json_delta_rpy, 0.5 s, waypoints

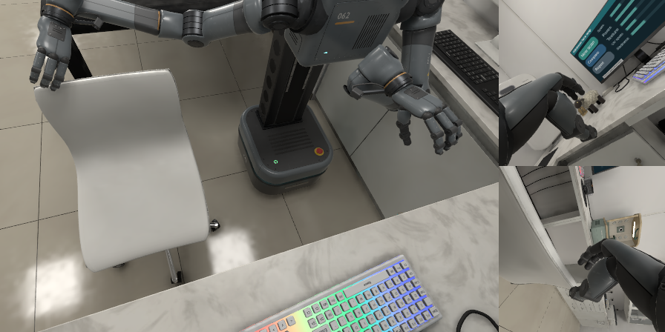R 28 -825 803, 19 -62 -76, 98 8 19, 50, tips 17 14 124, 27 80 125, 6 80 125, -16 80 121. L 494 1 871, 69 23 -69, -70 -4 -71, 73, tips 17 -2 123, 28 -92 125, 6 -91 125, -17 -92 121. Camera 691 -553 1353, -44 24 -87, 31 95 11

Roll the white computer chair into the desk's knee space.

{"right": {"position": {"x": 8.2, "y": -0.6, "z": -50.0}, "rotation": {"roll": 0.5, "pitch": 0.1, "yaw": -0.1}, "grip": 0.35, "thumb": {"thumb_x": 0.0, "thumb_y": 6.0, "thumb_z": 0.0}, "index": {"index_x": -1.4, "index_y": -10.5, "index_z": 0.0}, "middle": {"middle_x": 0.0, "middle_y": -9.7, "middle_z": 0.0}, "ring": {"ring_x": 0.4, "ring_y": -9.6, "ring_z": 0.0}}, "left": {"position": {"x": -0.3, "y": -0.3, "z": 0.8}, "thumb": {"thumb_x": -0.1, "thumb_y": 0.7, "thumb_z": 0.6}, "index": {"index_x": 0.4, "index_y": 0.0, "index_z": 0.0}, "middle": {"middle_x": 0.0, "middle_y": -0.4, "middle_z": 0.0}, "ring": {"ring_x": -0.4, "ring_y": 0.2, "ring_z": 0.0}}}
